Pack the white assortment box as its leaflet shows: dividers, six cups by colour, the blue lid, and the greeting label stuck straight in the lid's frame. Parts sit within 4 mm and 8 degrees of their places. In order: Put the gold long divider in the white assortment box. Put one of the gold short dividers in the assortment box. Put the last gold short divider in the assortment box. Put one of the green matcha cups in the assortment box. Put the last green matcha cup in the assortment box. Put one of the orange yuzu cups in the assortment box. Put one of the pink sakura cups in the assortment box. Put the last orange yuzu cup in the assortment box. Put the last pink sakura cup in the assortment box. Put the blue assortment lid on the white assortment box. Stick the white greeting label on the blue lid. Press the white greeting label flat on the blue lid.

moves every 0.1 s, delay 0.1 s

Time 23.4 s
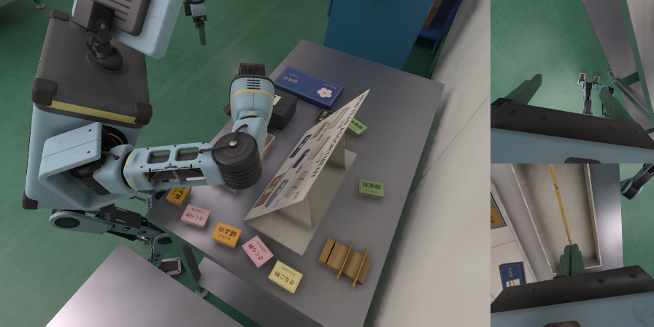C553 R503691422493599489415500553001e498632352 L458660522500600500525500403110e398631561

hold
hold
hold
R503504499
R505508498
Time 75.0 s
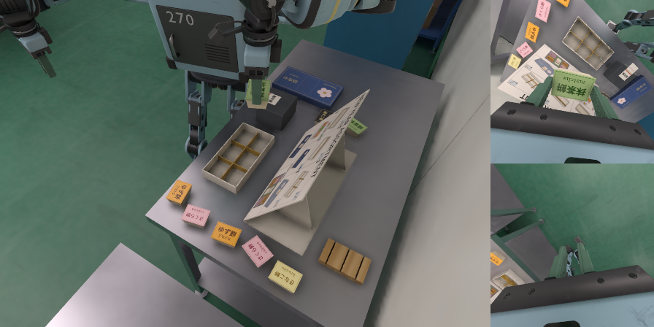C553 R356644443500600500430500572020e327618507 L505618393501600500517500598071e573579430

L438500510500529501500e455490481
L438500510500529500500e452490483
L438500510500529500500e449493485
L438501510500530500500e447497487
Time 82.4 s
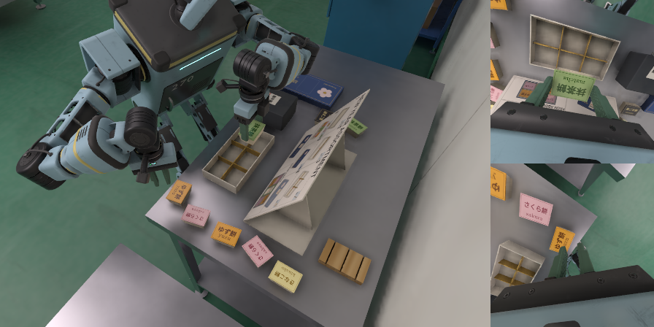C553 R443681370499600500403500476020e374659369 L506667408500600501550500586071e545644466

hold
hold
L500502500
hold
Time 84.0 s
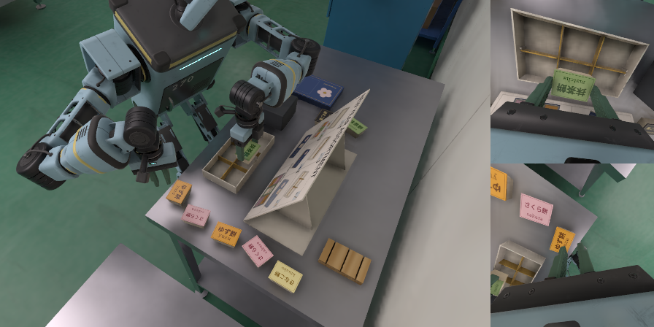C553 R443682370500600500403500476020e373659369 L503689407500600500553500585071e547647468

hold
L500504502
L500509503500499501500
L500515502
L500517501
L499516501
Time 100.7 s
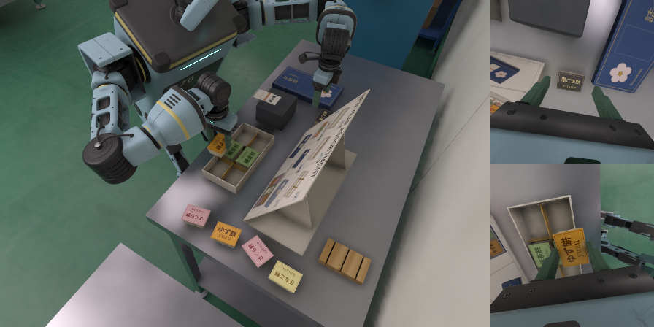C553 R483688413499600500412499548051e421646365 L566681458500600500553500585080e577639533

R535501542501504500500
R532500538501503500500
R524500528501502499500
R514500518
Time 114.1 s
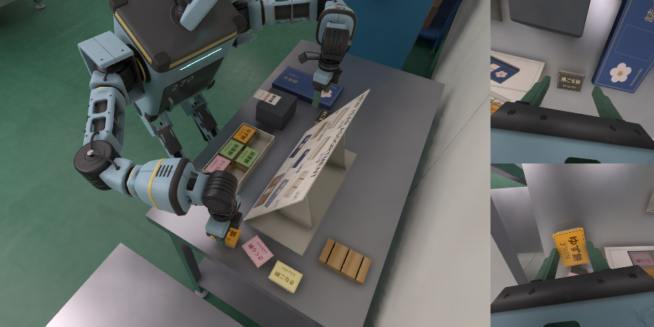C553 R487701340500600500536500593051e414651364 L566681458500600500553500585080e577638533

R500480501
R500470506500505500500
R501467512500512500500
R502477523500524500500e497489500
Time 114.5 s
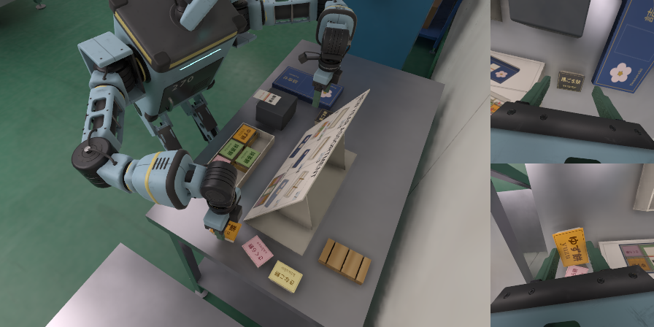C553 R487692342500600500541500591051e414648364 L566681458500600500553500585080e577638533

R503492535501535500500e496496500
R504500540501541500500e496500500
R504501542501543499500
R504501543501543499500
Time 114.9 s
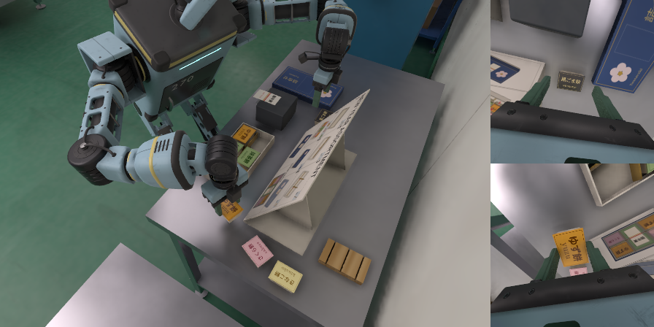C553 R488688356500600499581500559051e413646363 L566681458500600500553500585080e577638534

R504501542501543500500
R504502542502543500500
R504502542502543500500
R503501541501542500500e509498501
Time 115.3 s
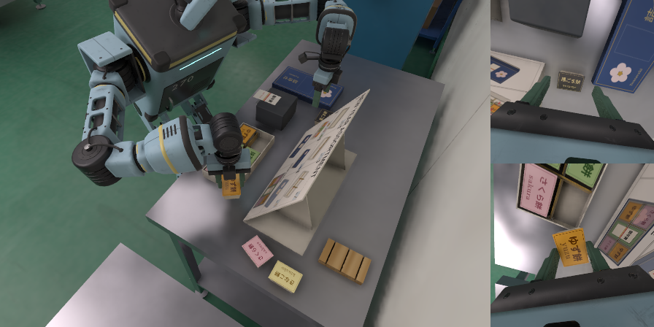C553 R490688375500600500600500499051e415647364 L566681458500600500553500585080e577638534

R503501537501539500500
R503501528501529500500
R502500518501519500500
R500501508501509500500
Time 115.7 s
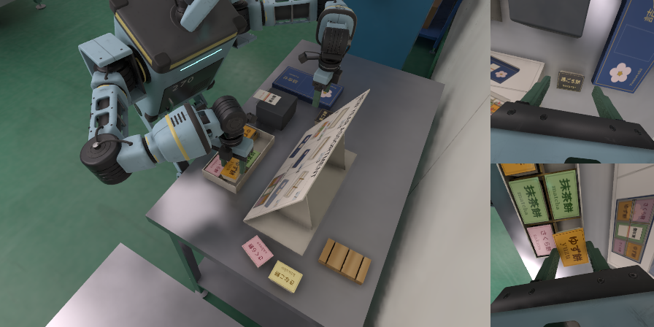C553 R492689389500600500588500452051e419646364 L566681459500600500553500585080e577639533

R500500503500503500500
hold
hold
hold
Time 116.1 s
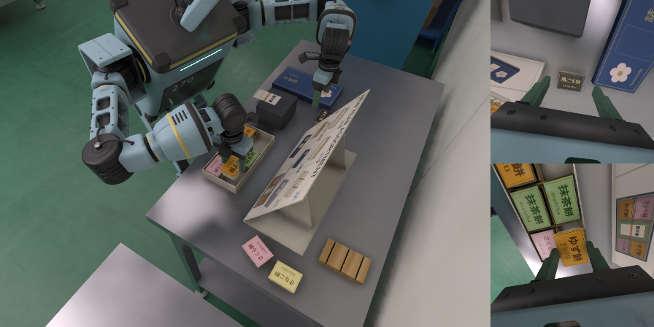C553 R492689390500600500585500447051e420647365 L566681458500600500553500585080e577639533

R500503499
R501507499500501499500
R501512499
R500514500
R500515500
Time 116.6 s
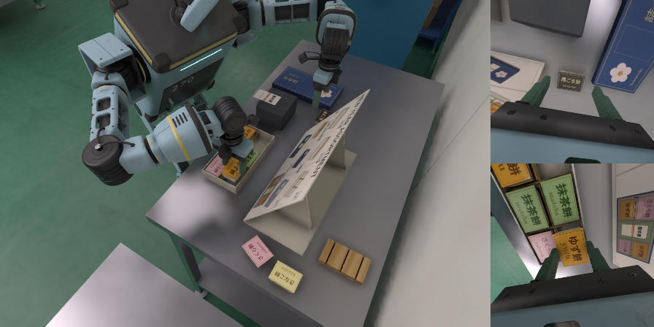C553 R492692390500600500585500447051e420648365 L566681458500600500553500585080e577639533

R500514500
R500510500
R500506500500500500510
R500503500500500500509
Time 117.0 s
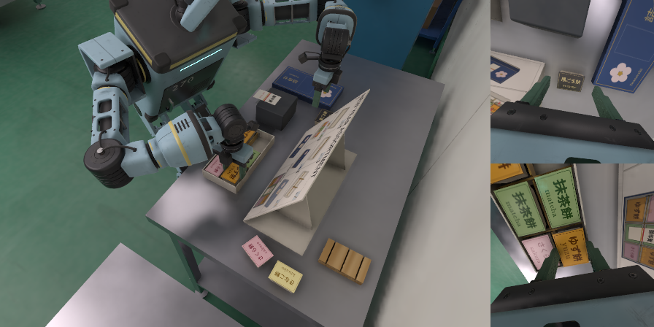C553 R492697390500600500585499447051e419651364 L566681458500600500553500585080e577639533

hold
hold
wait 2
R500493500500498500500
R500484500500496500500
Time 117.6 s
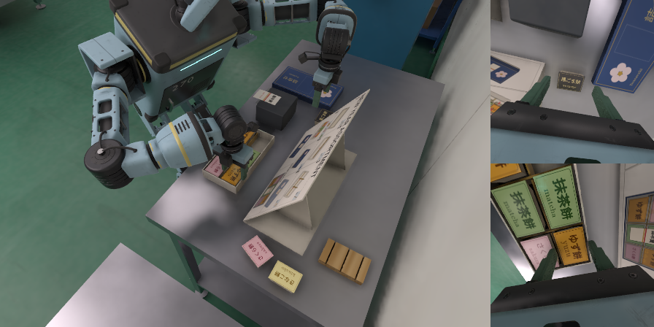C553 R492698390500600500585499447060e419651364 L566681458500600500553500585080e577639533

R500472500500492500500
R500464500500489500500
R500468500500491500500
R500479500500494500500
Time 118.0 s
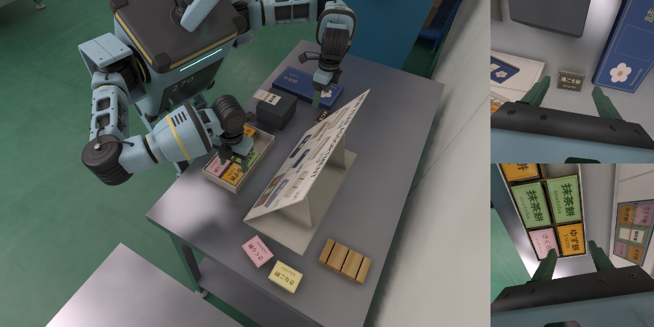C553 R492687390501600500590499456060e420646365 L566681458500600500553500585080e577639533

R500490500
hold
hold
hold
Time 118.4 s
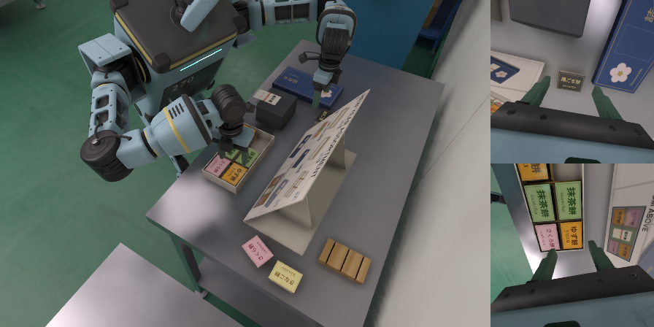C553 R492682390501600500592499461060e421644365 L566681458500600500553500585080e577639533

B500499502
B499497510
B498495521
B496492533
B495488543
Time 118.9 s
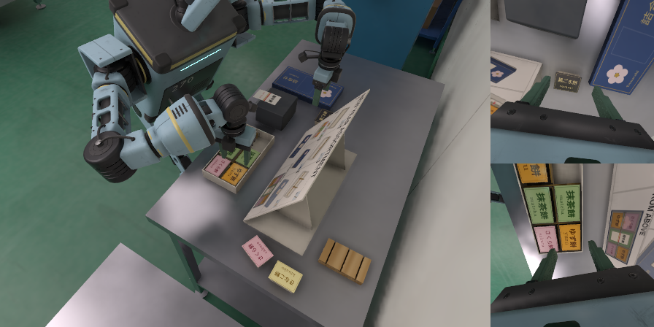C553 R494682391501600500593499464060e424644364 L566681462500600500550500586080e575639537

B495485553
B495483561
B494482568
B493481573
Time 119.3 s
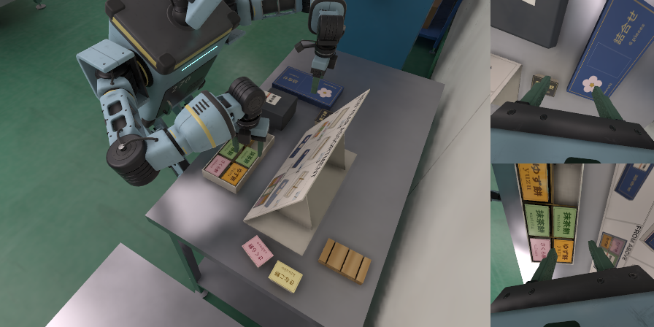C553 R504682398501600500598500478060e439644361 L565681479500600500537500593080e562639555

B493480577
B493479579
B493478580
B493478579
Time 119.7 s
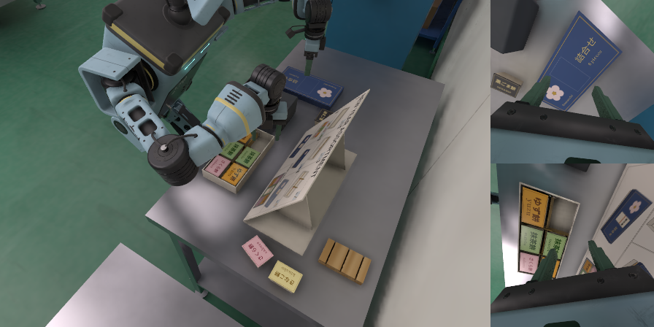C553 R518682413500600500600500501060e463644362 L559681505500600500515500599080e539639578

B493480576
B493481570
B494483564
B495485557
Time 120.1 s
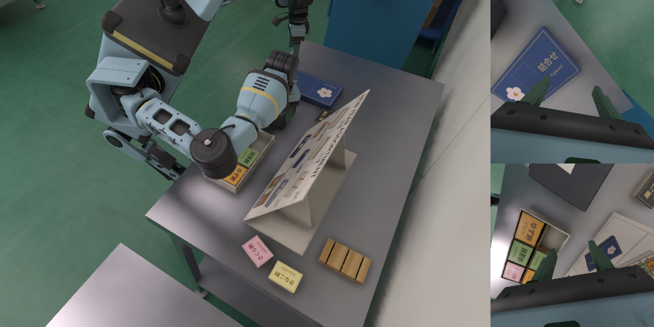C553 R528682429500600500597500523060e486644367 L547681529500600500492500600080e511639596

B496487549
B496490539
R500500500 B497493527
B498496516
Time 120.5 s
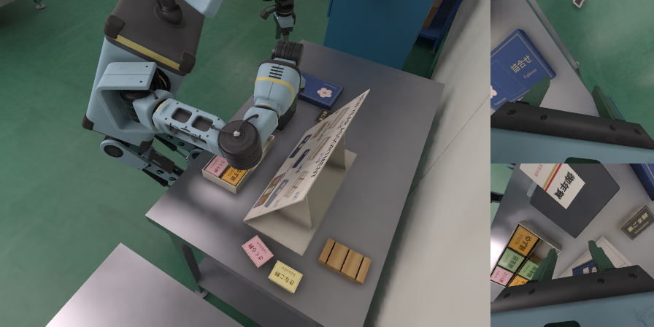C553 R532682441500600500593500538060e500644373 L536681542500600500477500597080e491639603

hold
hold
hold
hold
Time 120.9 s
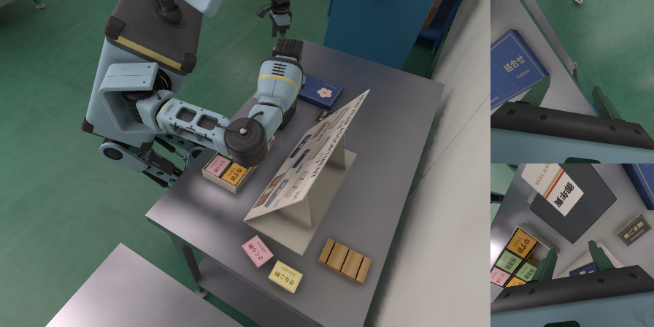C553 R533682444500600500592499540060e502644375 L534681545500600500475500597080e487639604

hold
R496500493500502500526
R492499483500506500500
R485497468500511500500
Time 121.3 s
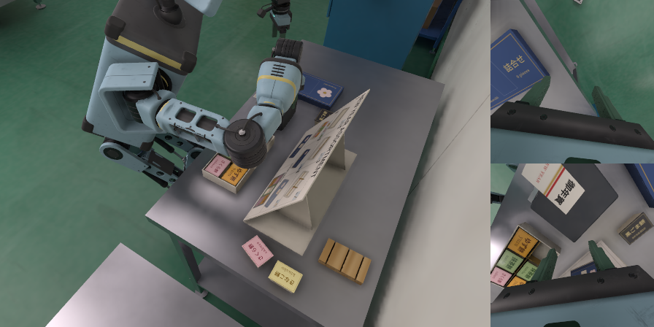C553 R532682442500600500592499538068e502644374 L534681545500600500475500597080e487639604

R479496456500514500500
R475497449500517500500
R474497446500518501500
R473496446500518501500
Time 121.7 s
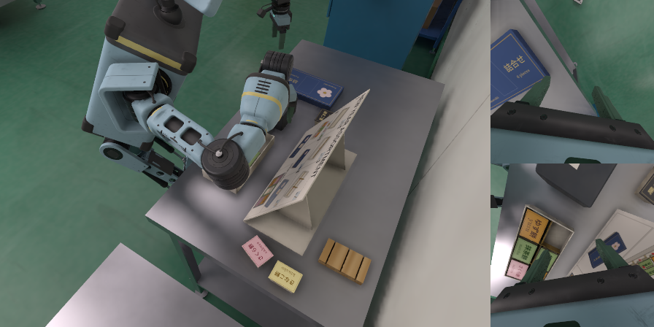C553 R523680423501600501599499517086e490644359 L534681545500600500475500597080e487639604

R473496446500518500500
R473496445500518500500
R473496445499518501500
R474496445499518501500
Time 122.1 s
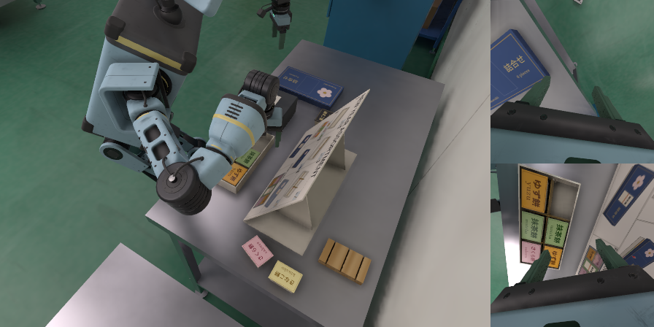C553 R511678399501600501599499490086e468645343 L534681545500600500475500597080e487639604

R474496445500519501500
R475497445500520501500
R476498445500522501500
R479501444499526500500
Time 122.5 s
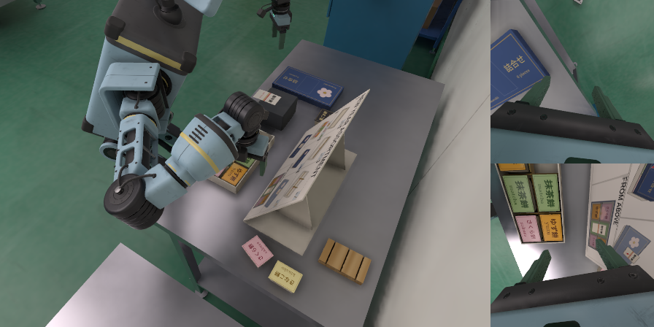C553 R500677376500600501592500462086e442645335 L534681545500600500475500597080e487639604

R482504443499530500500e454502499
R487508443500529500500e464503502
R493511445500525500500e475504502
R505516449500517500500
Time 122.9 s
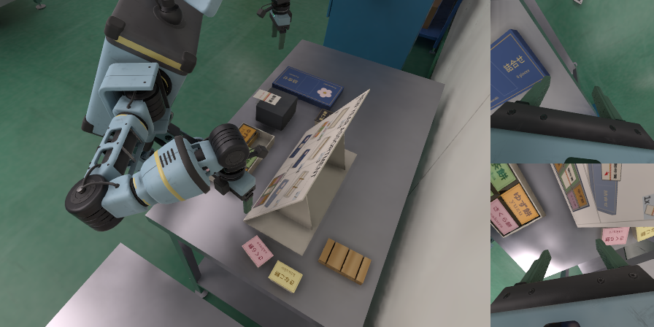C553 R493679352500600501569500427086e422646334 L534681545500600500475500597080e487639604

R518521455499508500500
R529525462
R533525468499500500500
R528520477
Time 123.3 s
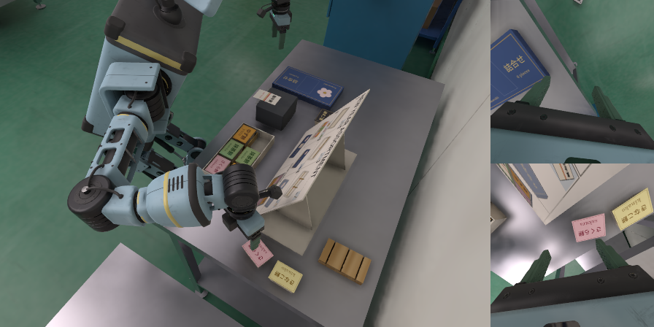C553 R500689333500600500560500420086e423646334 L534681545500600500475500597080e487639604

R520513486
R511506495
hold
R501500500
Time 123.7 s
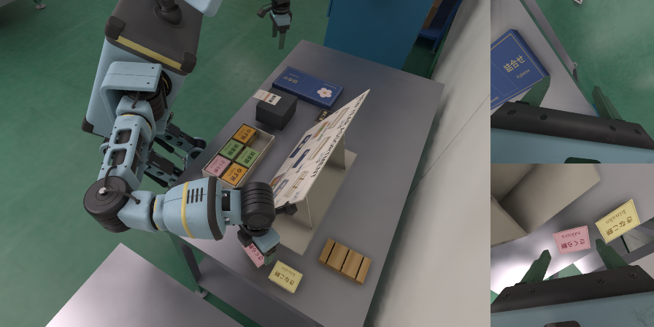C553 R507693328500600500560500420086e431646334 L534681545500600500475500597080e487639604

hold
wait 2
R500506500
R500512499501500500500
R500516499
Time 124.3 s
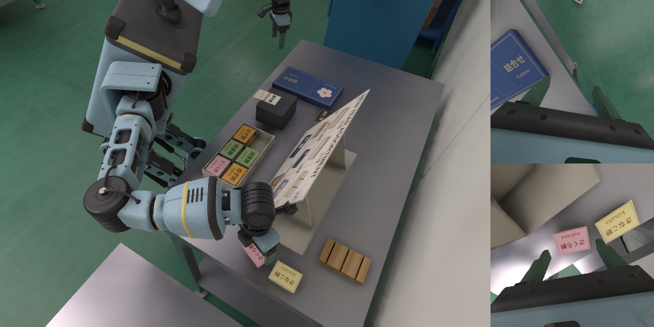C553 R507694328500600500560500420086e431646334 L534681545500600500475500597080e487639604

R500516500
R500512500
R500507500
hold
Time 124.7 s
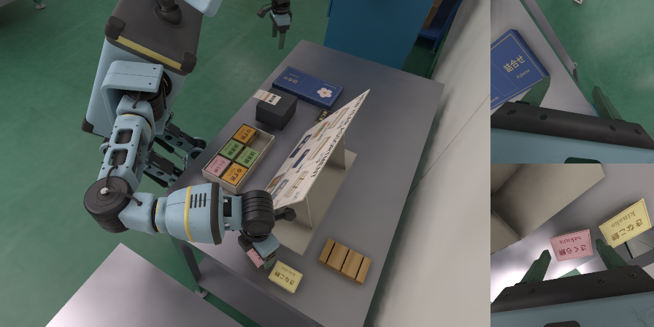C553 R507700327500600501560500420086e431647334 L534681545500600500475500597080e487639604

R500501500
R500501500500500500480
hold
R500500500
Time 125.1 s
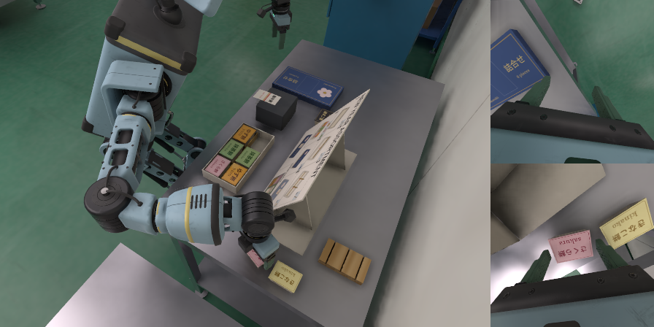C553 R507701327500600500560500420080e431647334 L534681545500600500475500597080e487639604

hold
hold
R500499500500500500494
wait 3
R500491500
R499480500500499500500
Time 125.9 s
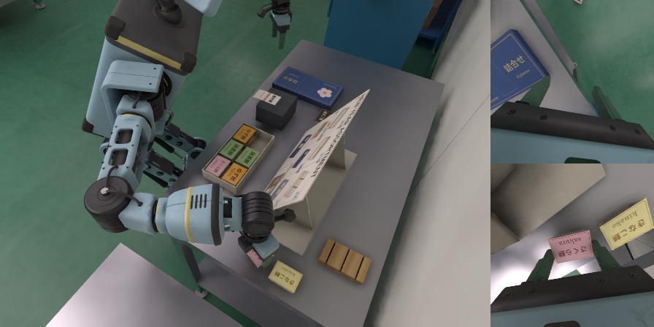C553 R507701327500600500560500420071e431647334 L534681545500600500475500597080e487639604

R494469503500496500500
R486463507500491501500
R470469514499480500500
R457481522499469500500e459500503
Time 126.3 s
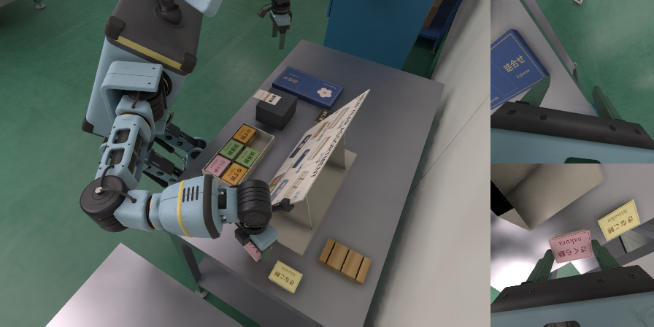C553 R505689329500600501565500424071e429646334 L534681545500600500475500597080e487639604

R457490530500463501500e461504504
R466495538500462501500
R482499546500463501500
R495502550500465501500
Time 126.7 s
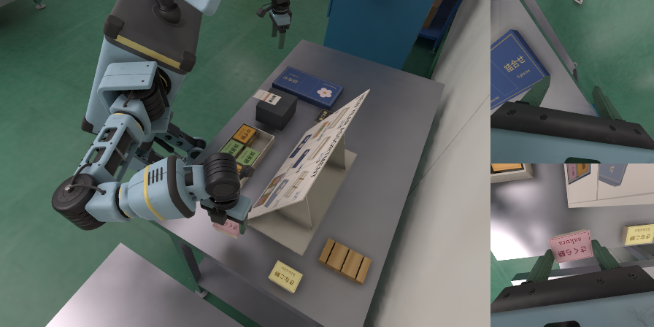C553 R488683341501600500594499465071e413646335 L534681545500600500475500597080e487638604

R504502544501474501500
R509503536501483501500
R514504539501484500500
R518504548500480500500
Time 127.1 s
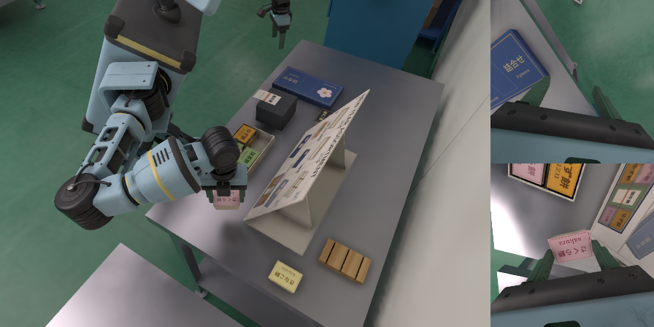C553 R489684359500600500600500503071e418645335 L534681545500600500475500597080e487638604

R521504554500477500500
R522504557501476500500
R522504558501475500500
R522504558501475500500
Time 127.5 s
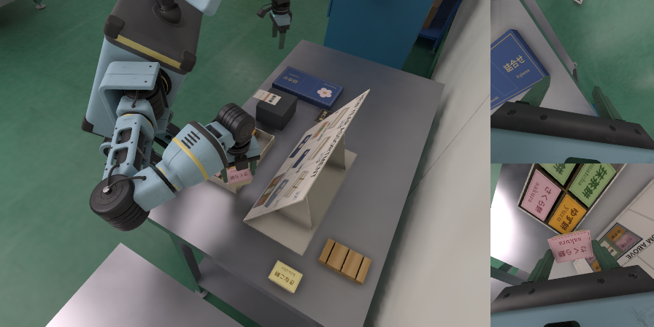C553 R497686381500600500594500535071e438645334 L534681545500600500475500597080e487638604

R523504557501475499500e564502518
R523504557500475499500e563498524
R521503556500476500500
R520502551500478500500
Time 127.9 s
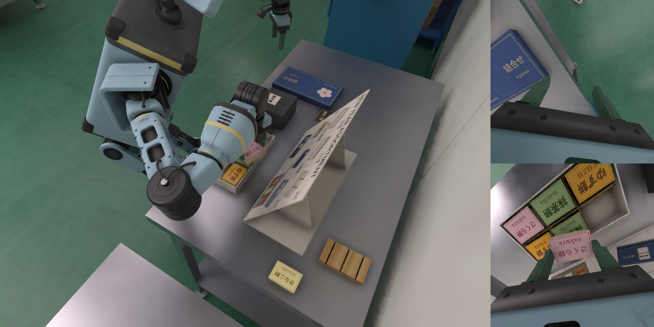C553 R507688406500600500574500567071e466646342 L534681545500600500475500597080e487639604

R515503538501483500500
R509502524501489499500
R504501511501495499500
hold
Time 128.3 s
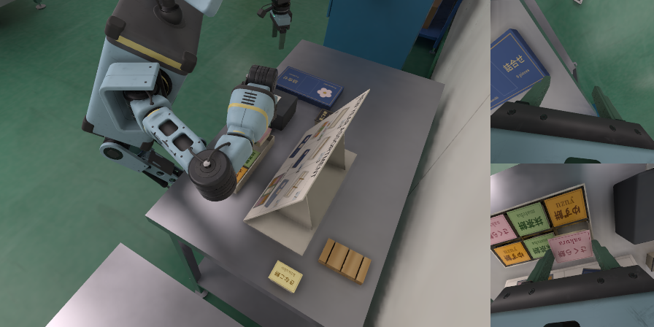C553 R514689423500600500555500584071e483646353 L534681545500600500475500597080e487639604

R500500500500500500500
hold
hold
R501503499
R502507499499500501500
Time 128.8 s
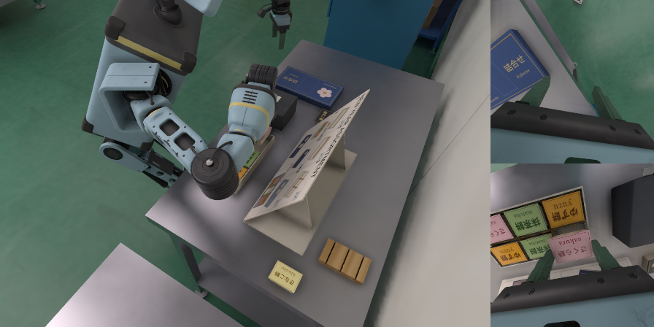C553 R514689423500600500553500585071e484646353 L534681545500600500475500597080e487639604

R502512499
R502514500
R501515500500499500500
R500514500
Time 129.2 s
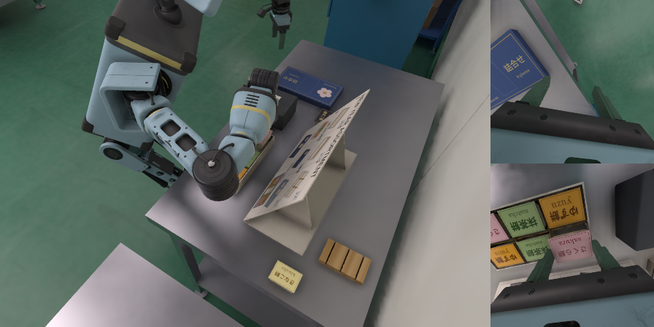C553 R515693423499600499553501585071e485648354 L534681545500600500475500597080e487639604

R499510500
R500506500500500500510
R500503500500500500509
hold
